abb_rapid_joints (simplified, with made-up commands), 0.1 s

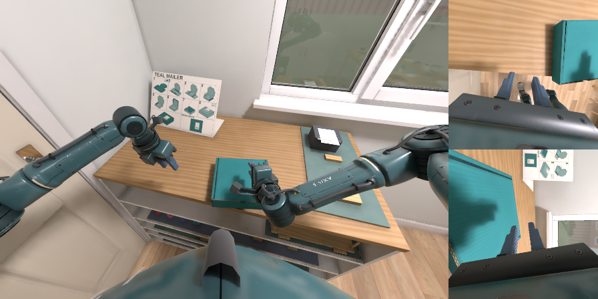R joints 83 33 -125 124 -7 -81 25, 477 -103 987, 91 11 -40, 39 7 92, 22. L joints 54 44 -54 105 67 -89 30, 485 181 1001, 18 -19 -96, -36 -93 12, 36. Torso joints 488. Base. Camera 112 -1 1421, 73 -1 -68, -1 -100 0
T_ROB_R: MoveAbsJ [82.9,33.4,-125.2,123.6,-7.1,-81.4,25.1], v10, fine, tool0;
T_ROB_R: g_MoveTo 22.5;
T_ROB_L: MoveAbsJ [54.0,44.3,-54.2,105.3,66.7,-89.0,29.5], v10, fine, tool0;
T_ROB_L: g_MoveTo 36.2;
Set_torso [488.1];
Set_base [0.0,0.0,0.0];

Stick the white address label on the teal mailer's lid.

T_ROB_R: MoveAbsJ [84.0,39.6,-125.2,122.2,-7.4,-79.8,25.5], v400, fine, tool0;
T_ROB_L: MoveAbsJ [54.0,44.3,-54.2,105.3,66.7,-89.1,29.5], v10, fine, tool0;
Set_base [0.0,-0.1,0.0];
